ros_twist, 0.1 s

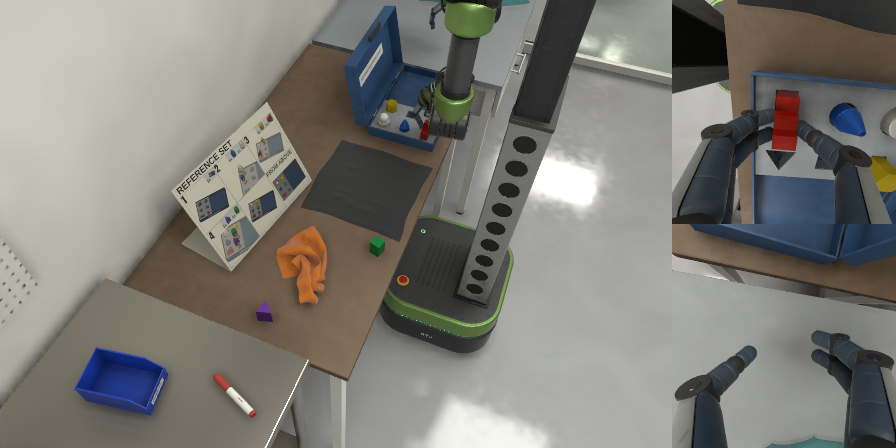R 290 -570 142, 20 14 -97, 95 23 23, 60, tips 0 -39 145, 12 38 146, -12 38 146. L 197 -98 64, 0 1 -100, 100 0 0, 18, tips 0 19 145, 12 -16 146, -12 -16 146. Base. Camera -87 1353 1363, 25 -57 -78, -92 -39 -1

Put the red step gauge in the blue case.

right_twist: {linear: {x: 0.000, y: 0.000, z: 0.000}, angular: {x: 0.00, y: 0.00, z: 0.00}}
right_gripper: {position: 0.060}
right_thumb: {thumb_x: 0.000, thumb_y: 0.000, thumb_z: 0.000}
right_index: {index_x: 0.000, index_y: 0.000, index_z: 0.000}
right_middle: {middle_x: 0.000, middle_y: 0.000, middle_z: 0.000}
left_twist: {linear: {x: 0.001, y: 0.002, z: -0.015}, angular: {x: 0.00, y: 0.00, z: 0.00}}
left_gripper: {position: 0.003}
left_thumb: {thumb_x: 0.000, thumb_y: 0.000, thumb_z: 0.000}
left_index: {index_x: 0.000, index_y: 0.000, index_z: 0.000}
left_middle: {middle_x: 0.000, middle_y: 0.000, middle_z: 0.000}
cmd_vel: {linear: {x: 0.000, y: 0.000}, angular: {z: 0.00}}
